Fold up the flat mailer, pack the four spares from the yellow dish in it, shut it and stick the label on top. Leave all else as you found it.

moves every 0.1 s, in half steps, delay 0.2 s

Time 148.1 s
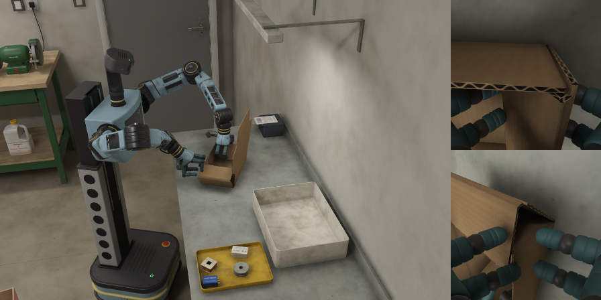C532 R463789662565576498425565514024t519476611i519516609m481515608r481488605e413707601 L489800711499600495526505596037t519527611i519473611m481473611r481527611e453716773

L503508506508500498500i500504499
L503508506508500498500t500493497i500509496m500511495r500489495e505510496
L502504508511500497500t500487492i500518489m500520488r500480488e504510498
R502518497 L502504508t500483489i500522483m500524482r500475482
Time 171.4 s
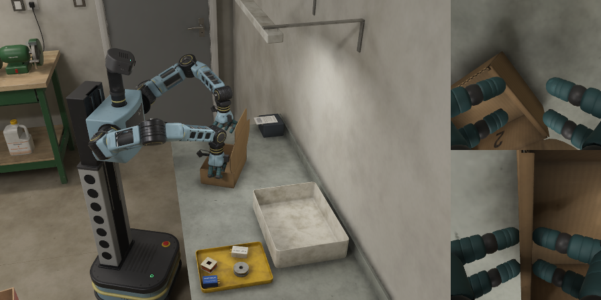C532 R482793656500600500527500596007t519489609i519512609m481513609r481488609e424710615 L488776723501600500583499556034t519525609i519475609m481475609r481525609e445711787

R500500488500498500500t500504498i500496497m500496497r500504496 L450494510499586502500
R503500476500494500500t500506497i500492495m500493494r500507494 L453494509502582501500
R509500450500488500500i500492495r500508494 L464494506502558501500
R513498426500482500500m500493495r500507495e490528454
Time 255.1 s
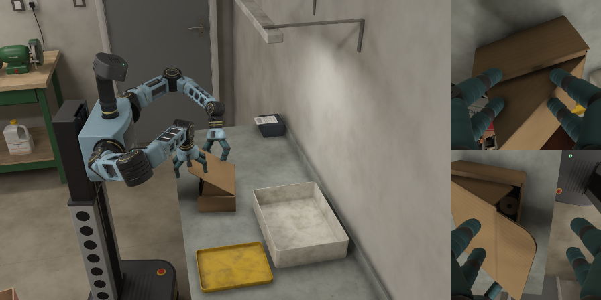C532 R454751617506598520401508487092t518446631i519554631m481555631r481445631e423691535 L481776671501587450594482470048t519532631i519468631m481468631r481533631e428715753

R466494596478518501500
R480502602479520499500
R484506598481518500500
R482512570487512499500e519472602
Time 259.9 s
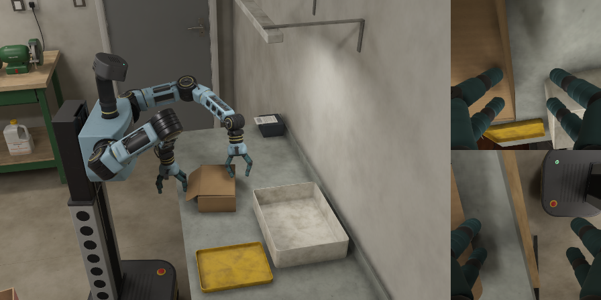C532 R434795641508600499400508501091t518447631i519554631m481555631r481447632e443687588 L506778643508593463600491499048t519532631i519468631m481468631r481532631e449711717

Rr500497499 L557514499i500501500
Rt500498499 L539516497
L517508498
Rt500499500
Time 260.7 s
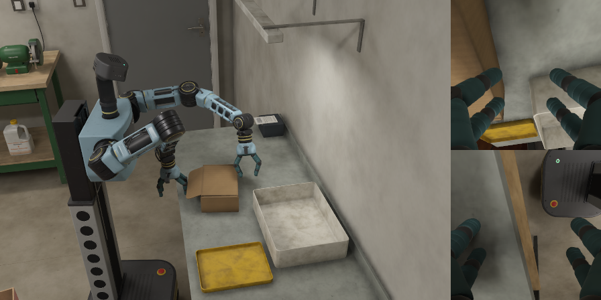C532 R434798641507600500400507501093t518445631i519554631m481555631r481445631e443688589 L516777643508593463600491499048t519532631i519468631m481468631r481532631e451715710

L505524491
L509546484500498500500
R501500498500498500500 L506552485
R505500496r500500499 L498540492
R509500496e501500494 L492522498
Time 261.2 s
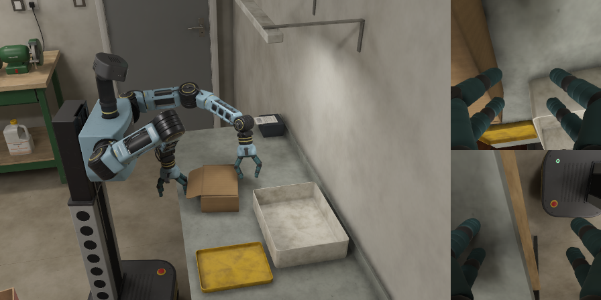C532 R434798641507600500400507501093t518445631i519554631m481555631r481445631e443688589 L517782642508593463600491500048t519532631i519468631m481468631r481532631e452718707

R515500497e502500492 L491508499
R522498499r500498500e502502489 Li500497500
R528496500e504504486 Li500494500
R532488500r500496499e502502480 Li500492501
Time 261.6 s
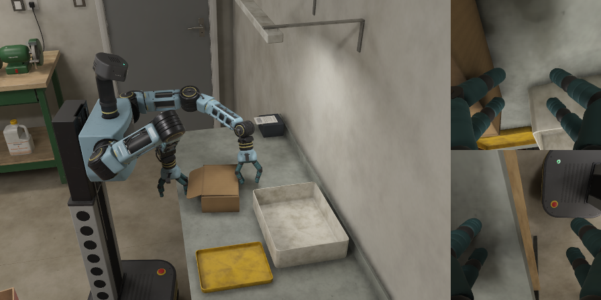C532 R435798640508600500400508500091t518447631i519554631m481555631r481448631e444688588 L516785641508593463600491500043t519532631i519473630m481468631r481532631e452719707

R535480500t500497499r500495499e501498475 Li500490501
R535466500e499494467 Li500489501
R535454500t500496499r500495499e495490462 Li500488501
R532442500r500495499e493488461 Li500487501
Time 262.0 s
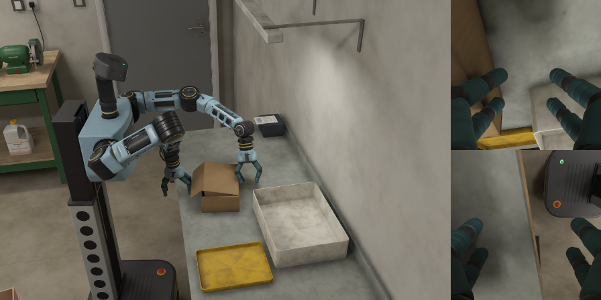C532 R440796640508600500400508500091t518447632i519554631m481555631r481448631e444688586 L517785641508593463600492500043t519532631i519473630m481468631r481532631e452719707

R528438500e489484463 L494504499i500487501
R525440501e490484466 Li500487501
R525444501e489486471 Li500487501
R534460501
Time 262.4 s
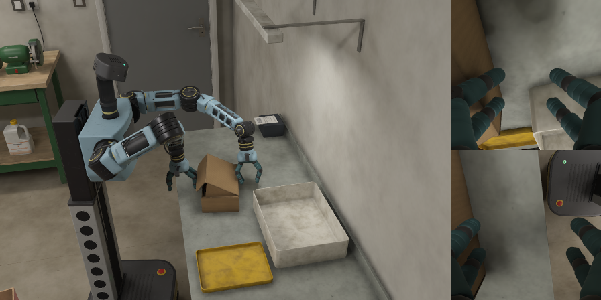C532 R446787640508600500400508500093t518445631i519554631m481555631r481445631e442685579 L517785641508593463600492500046t519532631i519470631m481468631r481532631e452719707

R541478501 Li500488500
R539498500 Li500488500
R528514500r500498499 L494496499
R513530501t501500500 L492460498
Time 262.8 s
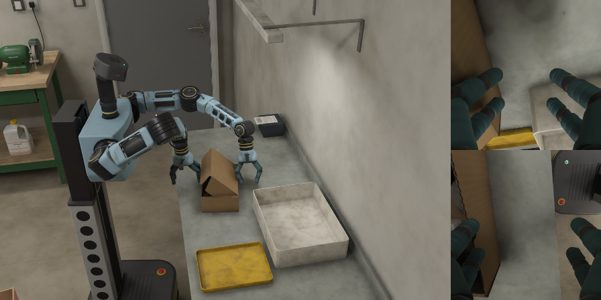C532 R451781640508600500400508500094t518444631i519554631m481555631r481444631e441685576 L517785641508593463600492500048t519532631i519468631m481468631r481532631e452719707

R504542500r500499500 L485418498503498499500
R500548500t500501500 L460396497521498503500i500493500
R497548498 L430402496542498508500i500504500
R498534499t499502500r500501500 L404416494557498513500i500508500
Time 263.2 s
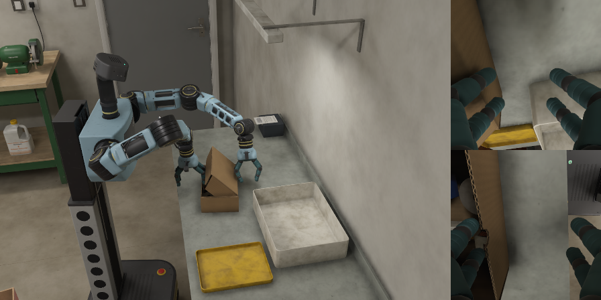C532 R454786640507600500400507500094t519444631i519554631m481555631r481444631e443688578 L515778641508593464600491500057t519532631i519459631m481468631r481532631e451713708

L397426493561498515500i500509500
Rt500502501r500502500 L423448496547498511500
Rt500502501r500502500 L454472499
L483490502
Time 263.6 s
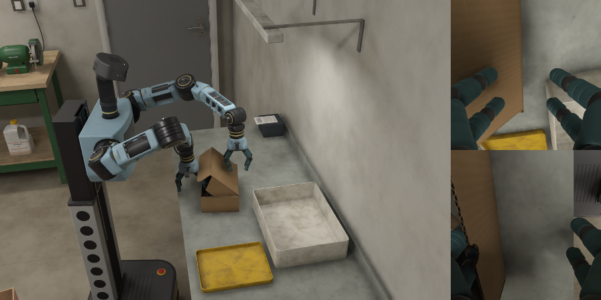C532 R455791640507600500400507500093t518445630i519554631m481555631r481444631e445690580 L501764641502600493600498500051t519532631i519465631m481468631r481532631e449700701

Rr500502501
Rt500502501
Rt500502501r500502501
R498498499500498496500 L491504499
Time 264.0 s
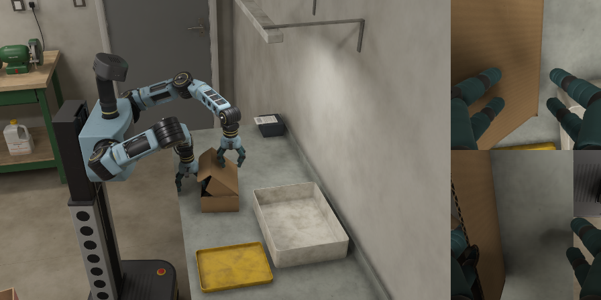C532 R454791640508600500400508500093t518445631i519554631m481555631r481445631e445690580 L498762641500600500600500500049t519532631i519467632m481468631r481532631e449699699

R499492497500498484500t500502500 L482512499500498500500
R499484497500498472500t500502500 L479516499
R497478498501500463500
R494472499501500463500r500501500
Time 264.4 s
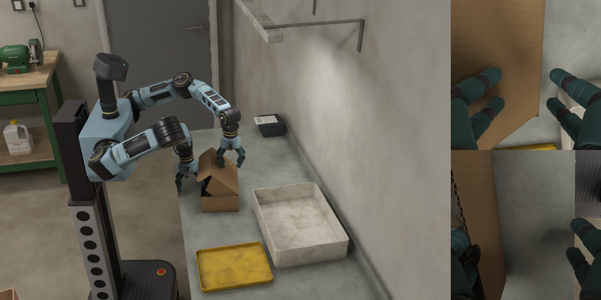C532 R455791640511599500401511499092t518446632i519554631m481555631r481446631e444689580 L497763641500600501600500500049t519532631i519467632m481468631r481532631e449699700

R491470499500500465500r500500499
R477470500501500475500t500499499e468460527
R452476499500500488500e474468517
R427476499500500507500r500499500e480478498
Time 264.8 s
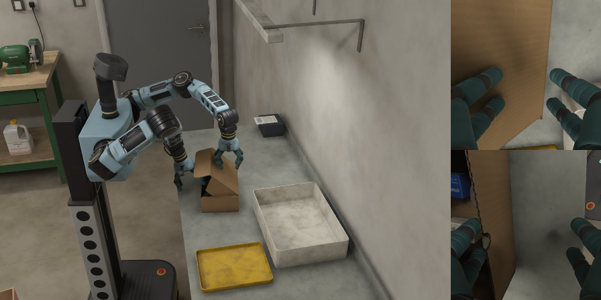C532 R455786640533594500406533499091t518447632i519554631m481555631r481447631e437679587 L495764641500600500600500501048t519532631i519468631m481468631r481532631e449699701

R410468498499500521500t500499500 Li500499499
R412446499499500530500 L496502500
R426420500500500532500 L491504499
R452400499500500528500 L487508499i500499500
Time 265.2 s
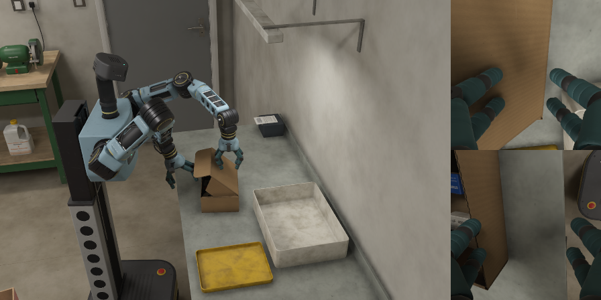C532 R445782640532595501405532499092t518446631i519554631m481555631r481446631e434675587 L495764641500600500600500501048t519532631i519468631m481468631r481532631e449699701

R479394499500500519500 L485512498
R507410500500500507500 L484514500m500498501
R530440501499500497500 L486512501
R534470501498500492500 L487510502i500500501
